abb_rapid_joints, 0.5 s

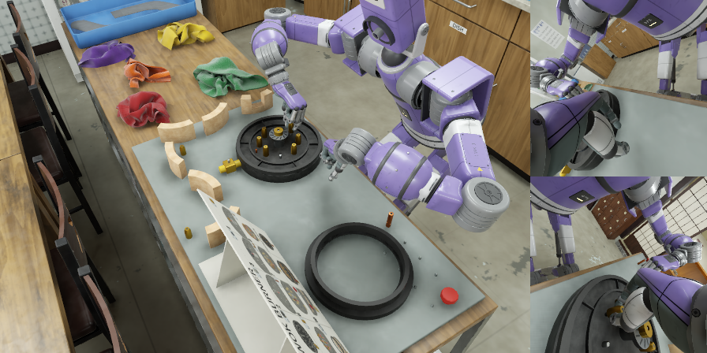R joints 109 70 -66 132 113 -64 -58, 383 -126 77, 24 12 -96, -35 94 4, 3, tips 16 34 124, 16 60 125, 7 45 62, -10 43 56. L joints 114 62 -73 130 112 -64 -59, 385 92 68, 22 -13 -97, 46 89 -2, 15, tips 15 -26 125, 15 -68 125, 7 -43 74, -10 -40 66. Torso joints 258. Base. Camera 934 775 967, -31 -62 -73, -87 49 -4
T_ROB_R: MoveAbsJ [108.7,70.2,-65.6,132.4,112.8,-64.0,-57.8], vmax, fine, tool0;
T_ROB_R: g_MoveTo 3.4;
T_ROB_R: Set_thumb [15.7,33.9,124.2];
T_ROB_R: Set_index [15.8,59.9,125.4];
T_ROB_R: Set_middle [6.6,44.7,62.4];
T_ROB_R: Set_ring [-10.0,43.0,55.5];
T_ROB_L: MoveAbsJ [113.8,61.9,-72.8,129.7,111.8,-64.3,-58.8], vmax, fine, tool0;
T_ROB_L: g_MoveTo 15.2;
T_ROB_L: Set_thumb [14.7,-25.6,124.8];
T_ROB_L: Set_index [15.4,-68.5,125.1];
T_ROB_L: Set_middle [6.5,-43.1,74.4];
T_ROB_L: Set_ring [-9.8,-39.8,66.0];
Set_torso [258.4];
Set_base [0.0,0.0,0.0];

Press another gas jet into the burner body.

T_ROB_R: MoveAbsJ [107.2,70.3,-66.3,132.5,111.4,-63.0,-58.5], vmax, fine, tool0;
T_ROB_R: g_MoveTo 0.0;
T_ROB_R: Set_thumb [19.9,61.1,113.0];
T_ROB_R: Set_index [20.5,33.3,113.7];
T_ROB_R: Set_middle [6.6,44.7,62.3];
T_ROB_R: Set_ring [-10.0,42.2,56.2];
T_ROB_L: g_MoveTo 15.0;
T_ROB_L: Set_thumb [14.6,-25.7,124.8];
T_ROB_L: Set_index [15.4,-68.0,125.1];
T_ROB_L: Set_middle [6.5,-43.2,74.6];
T_ROB_L: Set_ring [-9.8,-39.8,66.1];
Set_base [0.0,-0.1,0.0];
